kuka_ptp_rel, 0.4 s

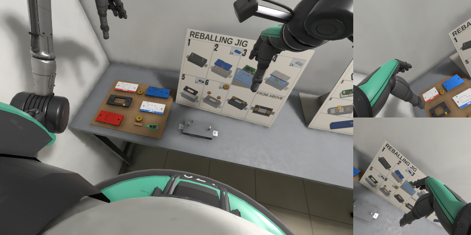R joints 67 45 -57 130 -131 102 -111, 420 -99 297, 0 0 -100, 100 0 0, 96, tips 15 -12 123, 21 106 124, 4 106 125, -13 107 122, -28 104 102. L joints 36 33 2 112 35 -107 10, 500 327 317, 0 0 -100, -100 0 0, 96, tips 15 12 123, 21 -106 124, 4 -106 125, -13 -107 122, -28 -104 102. Torso joints 347. Base. Camera 82 19 567, 48 13 -87, 25 -97 -1

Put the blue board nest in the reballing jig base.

R: PTP_REL {A1 0.28, A2 -0.78, A3 -0.37, A4 -0.52, A5 -0.26, A6 0.33, A7 0.07}
L: PTP_REL {A1 -0.15, A2 0.11, A3 0.33, A4 -0.51, A5 0.19, A6 0.37, A7 -0.39}
SET_base({forward -9.4, left -86.4, turn_left 1.69})
